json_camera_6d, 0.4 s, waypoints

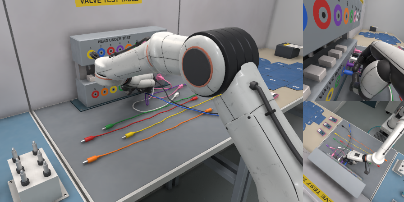R -73 -51 1012, -14 47 87, 78 -49 39, 0, tips 19 59 153, 26 82 157, 9 62 97, -14 58 86, -30 57 78. Base. Camera 1312, 1 -89 -45
{"arm": {"position": [-0.073, -0.051, 1.012], "rotation": [-0.615, -0.731, 0.295, 0.776, -0.494, 0.391], "gripper": 0.000, "thumb": [0.019, 0.059, 0.153], "index": [0.026, 0.082, 0.157], "middle": [0.009, 0.062, 0.097], "ring": [-0.014, 0.058, 0.086], "little": [-0.030, 0.057, 0.078]}, "base": [0.000, 0.000, 0.000]}

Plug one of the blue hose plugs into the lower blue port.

{"arm": {"position": [-0.079, -0.054, 1.016], "rotation": [-0.622, -0.727, 0.292, 0.770, -0.500, 0.396], "gripper": 0.000, "thumb": [0.027, 0.072, 0.147], "index": [0.029, 0.068, 0.149], "middle": [0.009, 0.063, 0.095], "ring": [-0.014, 0.060, 0.084], "little": [-0.030, 0.058, 0.077]}, "base": [0.000, 0.000, 0.000]}
